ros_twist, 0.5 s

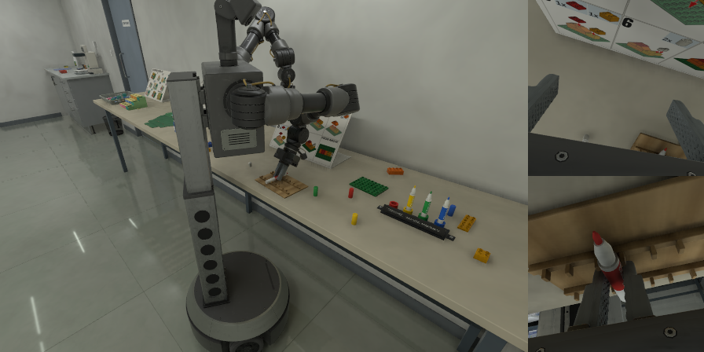R 226 -3 25, -51 -25 -82, 44 -90 0, 15. L 350 299 198, -1 0 -100, 57 -82 0, 110. Base. Camera -55 -1015 606, 19 86 -48, 97 -22 -2

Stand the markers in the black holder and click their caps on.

right_twist: {linear: {x: 0.001, y: -0.002, z: 0.041}, angular: {x: 0.00, y: 0.00, z: 0.00}}
right_gripper: {position: 0.000}
left_twist: {linear: {x: 0.000, y: 0.000, z: 0.000}, angular: {x: 0.00, y: 0.00, z: 0.00}}
left_gripper: {position: 0.110}
cmd_vel: {linear: {x: 0.000, y: 0.000}, angular: {z: 0.000}}
